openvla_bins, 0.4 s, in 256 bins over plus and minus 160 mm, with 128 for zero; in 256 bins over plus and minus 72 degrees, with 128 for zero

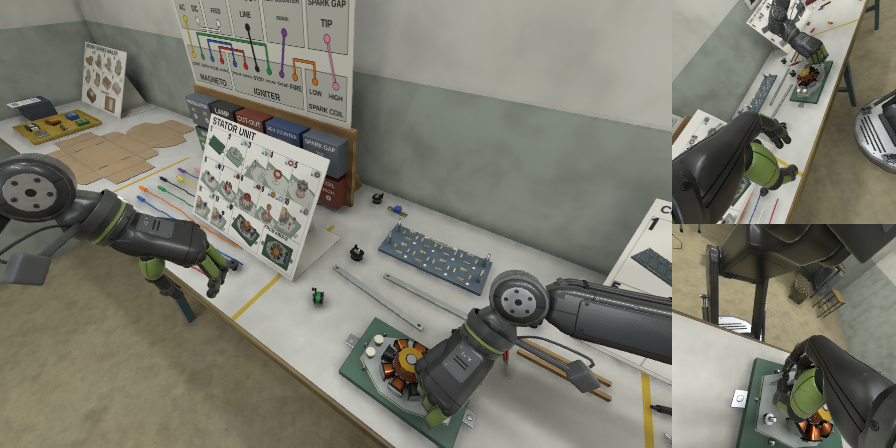R 168 292 476, 0 74 67, -81 40 -44, 3, tips 18 33 107, 19 57 108, 6 45 65, -10 42 58, -22 41 52. L -215 100 455, -1 76 66, -96 17 -20, 33, tips 15 -23 124, 24 -70 125, 6 -71 125, -10 -40 66, -22 -39 59. Base. Head 6 41. Camera 1381, 0 -75 -66

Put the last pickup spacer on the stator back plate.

131 128 131 128 127 129 0 128 128 128 128 128 128 128 128 128 128 128 128 128 128 128 128 128 128 128 128 128 87 128 128 128 128 128 128 128 128 128 128 128 128 128 128 128 128 128 128 128 128
